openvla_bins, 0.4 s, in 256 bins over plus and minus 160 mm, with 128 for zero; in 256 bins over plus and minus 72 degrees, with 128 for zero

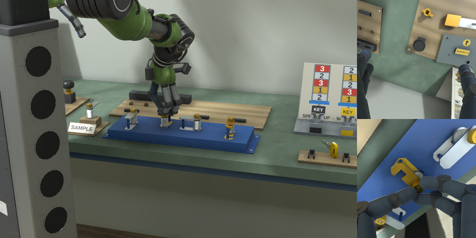R -40 -13 1442, 4 95 32, 55 25 -80, 0, tips 0 -9 125, 12 13 131, -12 3 127. L -364 -252 1630, 16 93 33, -98 11 15, 126, tips 0 75 145, 12 -74 147, -12 -74 147. Base. Camera 552, -1 -94 -35

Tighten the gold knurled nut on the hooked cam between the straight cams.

128 127 128 129 163 142 0 128 131 127 128 126 127 128 127 128 128 128 128 128 128 128 255 128 128 128 128 128 128 128 128 128 128 128 128
